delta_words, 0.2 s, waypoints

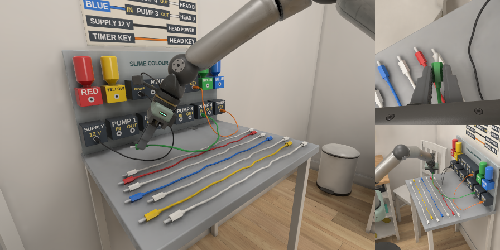R -131 194 500, -53 84 -11, -21 -1 98, 13. Camera 287, -1 28 96, 100 4 0

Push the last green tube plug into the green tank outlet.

R right 47 up 19 away 9 cw 7 close 13
